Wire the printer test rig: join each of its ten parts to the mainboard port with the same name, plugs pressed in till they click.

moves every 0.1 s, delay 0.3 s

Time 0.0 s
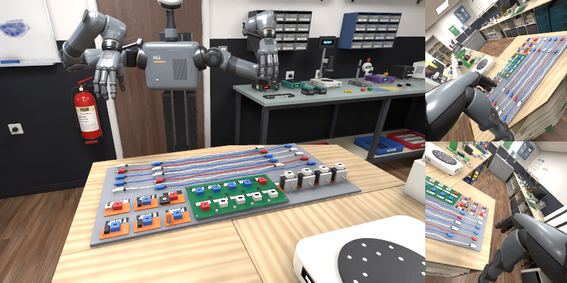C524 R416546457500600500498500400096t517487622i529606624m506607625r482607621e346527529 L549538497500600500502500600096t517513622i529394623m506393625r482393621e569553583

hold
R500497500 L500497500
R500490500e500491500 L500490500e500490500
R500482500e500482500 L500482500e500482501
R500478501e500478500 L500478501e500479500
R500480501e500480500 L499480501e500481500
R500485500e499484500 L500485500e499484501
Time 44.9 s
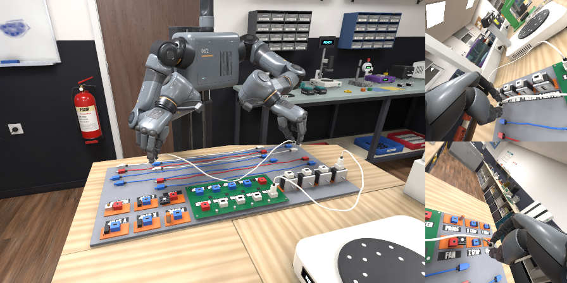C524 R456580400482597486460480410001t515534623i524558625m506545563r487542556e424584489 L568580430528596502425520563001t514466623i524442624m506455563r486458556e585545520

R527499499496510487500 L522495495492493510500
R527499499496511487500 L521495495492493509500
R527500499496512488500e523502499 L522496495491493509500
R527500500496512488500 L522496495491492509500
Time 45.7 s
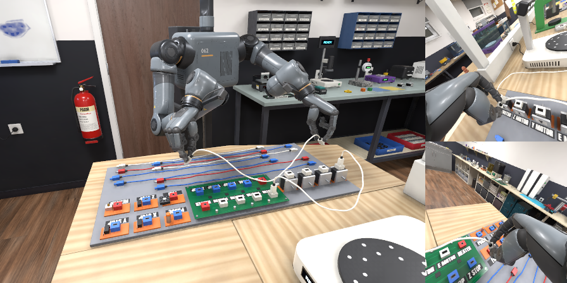C524 R482579399516595474428493431000t515535623i524558625m506545563r486543556e448588487 L586575424500598480409508541001t514466623i524442624m506455563r486458556e592549529

R529500500495513490500 L521496495491491507500
R529500500495514490500 L521497496492491507500
R529500500495514491500 L520496496492490507500
R529501500495514491500 L520496495492490507500
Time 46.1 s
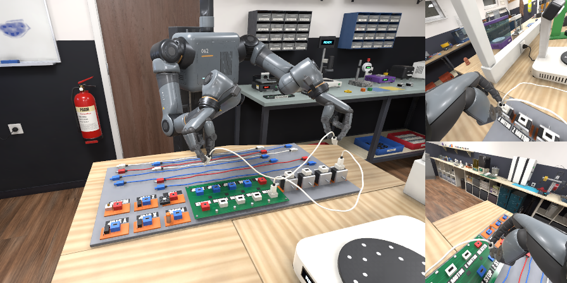C524 R494579398524590463415501447000t515535623i524558625m506545563r486543556e459589487 L595573421491594467404501528001t514466622i524442624m506455563r486458556e594550531

R529503500495515492500e518493497 L519496494492490506500
R528506500495515492500e512492491 L520496495492489506500
R527510499495515492500e511493491 L520496495492489505500
R526514499495515493500e511493491 L519497495492489505500
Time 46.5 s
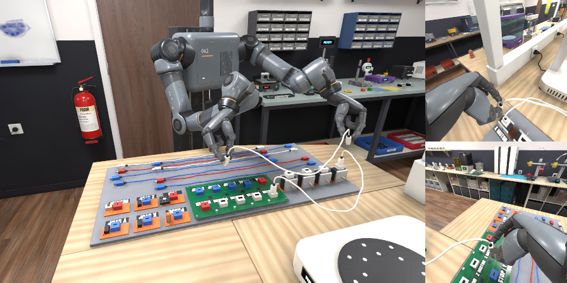C524 R508579397527583451406510466000t515535623i524558625m506545563r486543556e470587488 L604571419487588454401493514001t514466622i524442624m506455563r486458556e594551533

R524517500495515493500e511493493 L519496495492489505500
R520521500495515493500e509494493 L519496495492489505500
R517525500496513495500e507495494 L518496494493488504500
R512526500497511496500t503512496i499487495e507496497 L518497495494488503500
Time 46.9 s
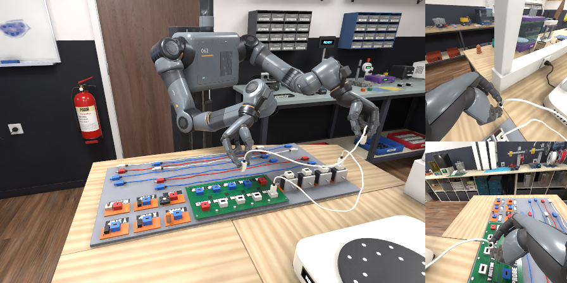C524 R518583397523577440403518485000t515535623i524558625m506545563r486543556e476583484 L612570416489581443401486500001t514466622i524442624m506455563r486458556e593552532

R508522500e505498500 L514497495494491503500
R505516500t503511497i499489496 L511497497495493502500
R503508500t504511497 L506498499
R501502501
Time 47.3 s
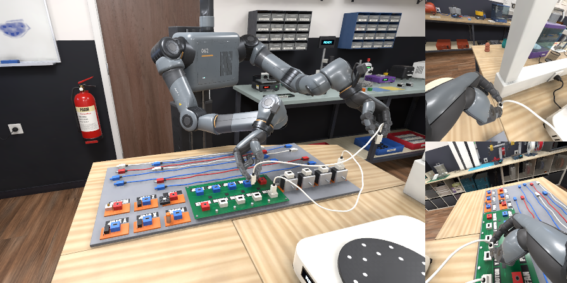C524 R526595396515571431403525505000t514535623i524558625m506545563r486543556e479581482 L621568413495573432404478483001t514466622i524442624m506455563r486458556e592551530

L500500500500499500500
hold
hold
L499499501
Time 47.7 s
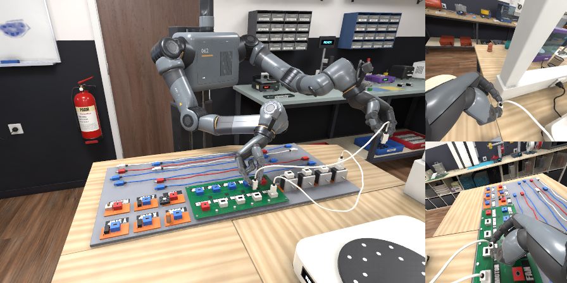C524 R527598396515571431403526505000t514535623i524558625m506545563r486543556e480581482 L623567413497571430405476480001t514466622i524442624m506455563r486458556e591551529

R500500500500501500500
hold
R500500498
R502500493501501499500
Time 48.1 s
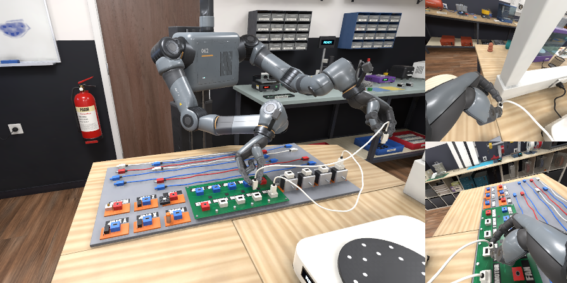C524 R527598396515571431403526505000t514535623i524558625m506545563r486543556e480581482 L623567413498571430405476479001t514466622i524442624m506455563r486458556e591551528

R503501489502502498500
R503502489
R502501492501501499500
R500502497 L500500500
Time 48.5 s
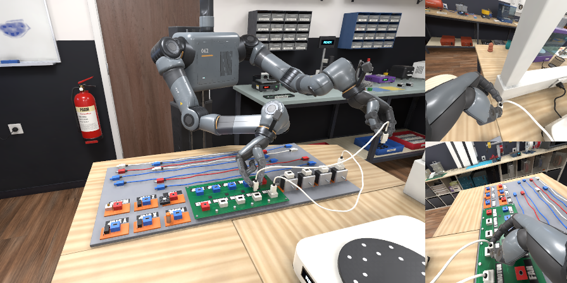C524 R528598395515571431404526506000t514535623i524558625m506545563r486543556e481580481 L623567413498571430405476479001t514466622i524442624m506455563r486458556e591551528

R500503500
R500504500
R500506499i499488496
R500507499500501499500t504514495i499486494
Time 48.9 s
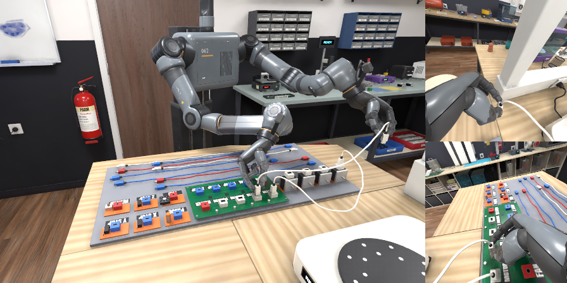C524 R529599391515572432404528509000t514535623i524558625m506545563r486543556e483578479 L624567413498571430405476479001t514466622i524442624m506455563r486458556e591551528

R499508499501501498500t504517494i499483493
R499508498t504520493i498481491
R500507498t504522492i498479491
Rt505525490i498477489
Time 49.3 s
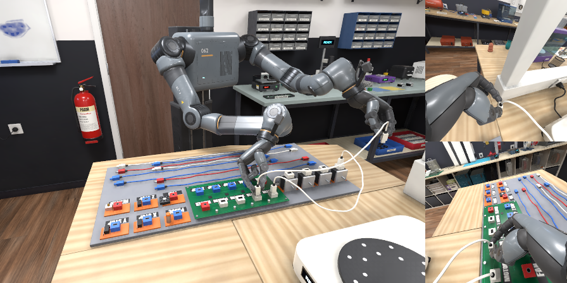C524 R528600391515571431405529509000t515535623i524557625m506545563r486543556e483578479 L623567413498571430405476479001t514466622i524442624m506455563r486458556e591551528

Rt506525490
hold
Lt502491497i500508497
hold
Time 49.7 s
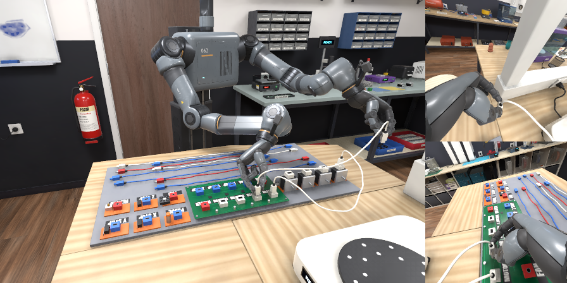C524 R528600391516571432405530509000t513535623i524556624m506545563r486543556e483578480 L623567413498571430405476479001t514466622i524442624m506455563r486458556e591551528

hold
hold
R501507497503502501500
R501506497505504502500e505492490
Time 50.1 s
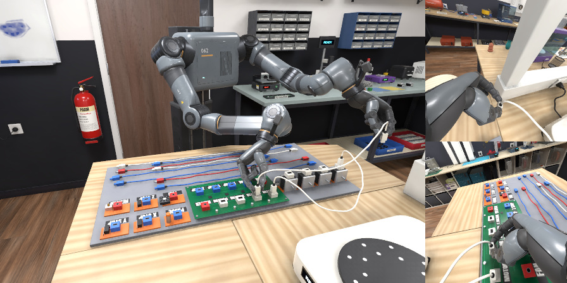C524 R528600391516571432405530509000t513535622i524556624m506545563r486543556e483578480 L623567413498571430405476479000t514465622i524442625m506455563r486458556e591551528

R500507497504499501500
R499509497502494500500
R498510498502498499500
R499511498502505498500t509524491
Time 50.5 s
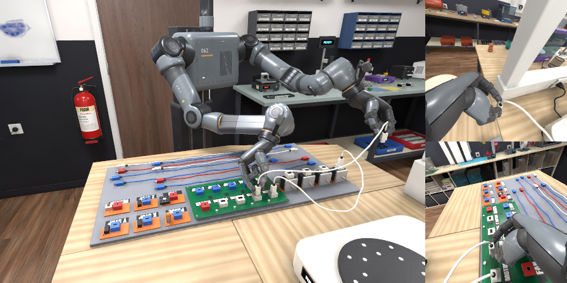C524 R529600391513573433405528513000t512535622i524556624m506545563r486543556e484576478 L623567413498571430405476479000t513465622i524442625m506455563r486458556e591551528

R500512497503506498500
R500513496503504498500
R499515496503504497500
R499515497t506524490i498477488
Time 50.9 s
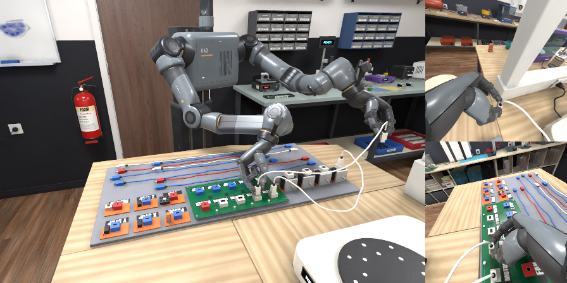C524 R529600391514574434406531513000t513535623i524556624m506545563r486543556e483577478 L623567413498571429405476479000t513465622i524442625m506455563r486458556e591551528

R499512497501499502500
R500512497500496505500
R500512497501496504500
R500511497
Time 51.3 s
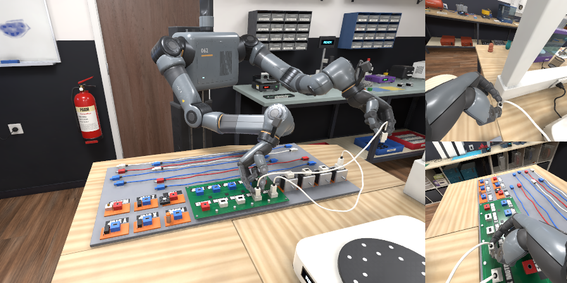C524 R528601391514574434407533518000t513535623i524555624m506545563r486543556e485576478 L623567413498571429405476479000t513465622i524442625m506455563r486458556e591551528

hold
hold
R500505498
R500500499t505519494i499483492
R500500499501500501500t502507499i500494498
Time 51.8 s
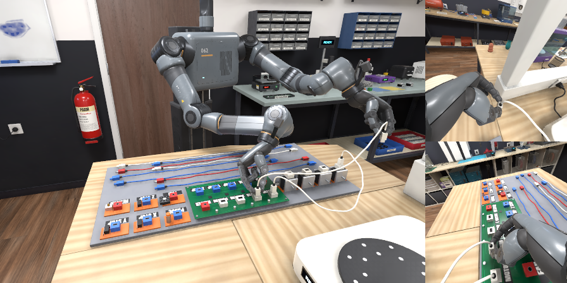C524 R528602391514574434405530514000t513534622i524555624m506545563r486543556e484576478 L623567413498571429405476479000t513465622i524442625m506455563r486458556e591551528

Rt500499500i500501500
Rt501499500i500501500
Rt501498500i500501500
Rt501498500i500501500
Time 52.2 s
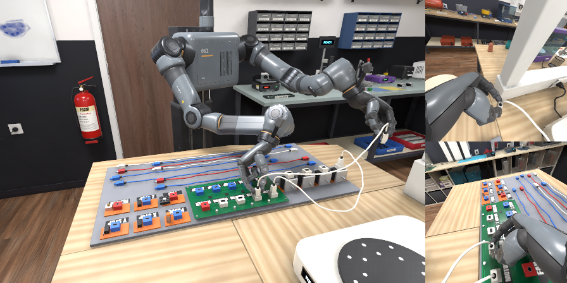C524 R528601391513575435405529514000t512534623i524556624m506545563r486543556e484576478 L623567413498571430405476479000t513465622i524442625m506455563r486458556e591551528

Rt501495500i500505500m500500502r500499502
Rt503495500i501507500m500499506r500499505
Rt503497500m500500506r500498506
Rm500500506r500498506
